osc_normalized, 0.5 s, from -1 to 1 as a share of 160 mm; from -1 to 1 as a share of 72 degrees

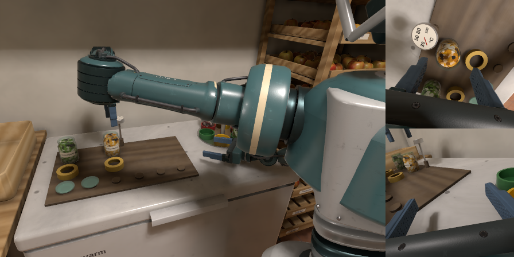R 340 363 47, 11 99 -10, 99 -11 0, 108. L 212 703 154, 1 -1 -100, -67 -74 0, 69. Base. Camera -413 219 506, 85 25 -45, 31 -95 5

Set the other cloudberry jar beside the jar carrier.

[0.000, 0.000, 0.000, 0.000, 0.000, 0.000, -0.97, -0.030, 0.040, -0.178, 0.000, 0.002, 0.020, -0.26, 0.000, 0.000, 0.000]
